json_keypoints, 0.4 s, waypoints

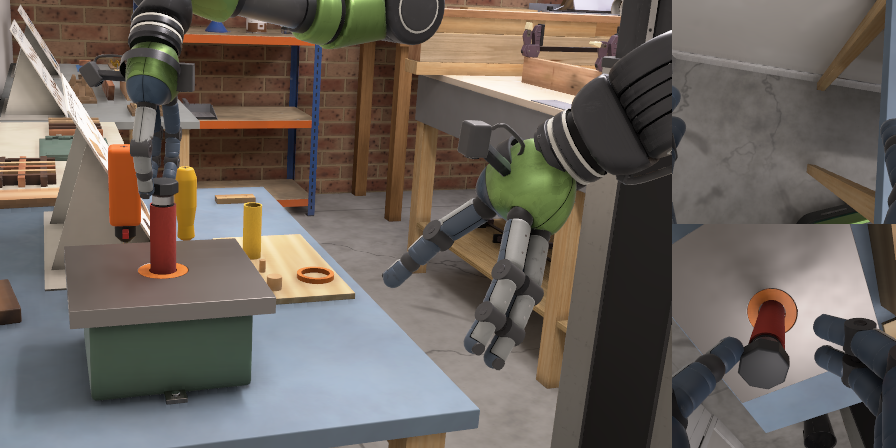R 667 -207 228, 0 0 -100, -65 -76 0, 47, tips 0 -36 146, 12 27 147, -12 28 147. L 647 245 220, 59 -17 -79, -27 -96 1, 126, tips 0 75 145, 12 -74 147, -12 -74 147. Base. Camera 1112 681 466, -61 -74 -28, -78 62 5
{"right": {"points": [667.1, -207.2, 348.1, 689.0, -182.1, 228.1, 645.6, -232.7, 228.1], "thumb": [0.0, -36.1, 146.3], "index": [11.5, 27.5, 146.6], "middle": [-11.5, 27.8, 146.8]}, "left": {"points": [577.0, 265.6, 315.0, 627.7, 174.8, 220.5, 667.0, 315.5, 219.3], "thumb": [0.0, 75.2, 145.4], "index": [11.5, -74.1, 146.5], "middle": [-11.5, -74.1, 146.5]}, "base": [0.0, 0.0, 0.000]}

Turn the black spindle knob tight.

{"right": {"points": [693.7, -180.2, 347.2, 711.5, -155.7, 227.5, 677.3, -203.2, 227.0], "thumb": [0.0, -28.0, 145.5], "index": [11.5, 27.4, 146.7], "middle": [-11.5, 27.3, 146.9]}, "left": {"points": [577.3, 262.0, 315.7, 628.0, 171.5, 221.0, 667.4, 312.2, 220.3]}, "base": [0.2, -0.6, -0.002]}
